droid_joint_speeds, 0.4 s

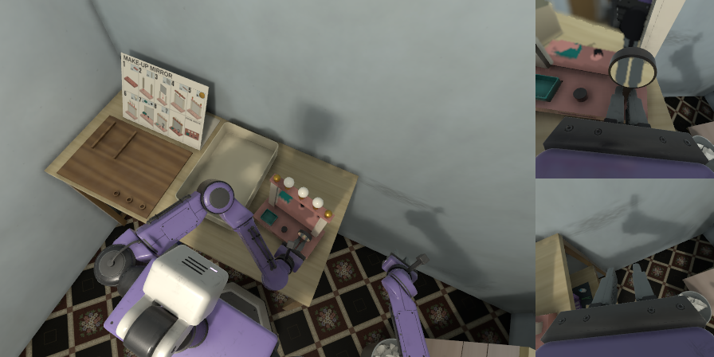R joints 84 89 81 115 -120 -51 -110, 553 -440 925, 70 -12 -71, -17 -98 -1, 30. L joints 94 -14 53 100 0 99 100, 449 -119 850, 86 -11 -51, -12 -99 0, 11. Torso joints 749. Base. Camera 123 -107 1935, 41 19 -89, 50 -87 4

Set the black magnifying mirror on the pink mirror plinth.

[0.01, 0.00, 0.01, 0.00, 0.02, -0.01, -0.01, 0.69, -0.06, -0.01, -0.02, -0.05, -0.04, -0.01, 0.00, 1.00, -0.005, 0.000, 0.000, 0.000]
